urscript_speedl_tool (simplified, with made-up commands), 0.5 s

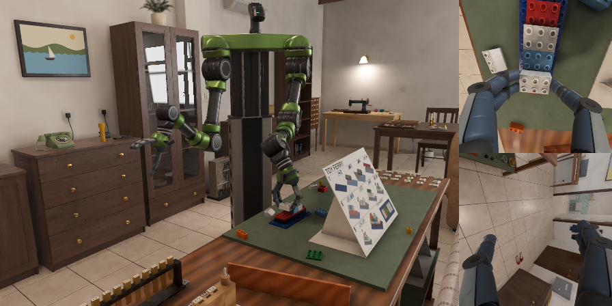R -358 295 1322, -47 52 -71, -30 -85 -43, 126, tips 0 -75 146, 12 74 147, -12 74 147. L 212 467 1230, -2 100 3, 74 3 -67, 41, tips 0 29 144, 12 -30 146, -12 -30 146. Base. Camera 1350, -1 20 98, 100 3 0

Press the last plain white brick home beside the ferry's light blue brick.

right: speedl(in_tool([0.000, 0.000, 0.000, 0.00, 0.00, 0.00]), a=5)
right: rq_move(0)
right: set_thumb([0.000, 0.000, 0.000])
right: set_index([0.000, 0.000, 0.000])
right: set_middle([0.000, 0.000, 0.000])
left: speedl(in_tool([0.002, 0.007, 0.022, 0.00, -0.01, 0.00]), a=5)
left: rq_move(201)
left: set_thumb([0.000, 0.000, 0.000])
left: set_index([0.000, 0.000, 0.000])
left: set_middle([0.000, 0.000, 0.000])
set_base([0.000, 0.000, 0.000])
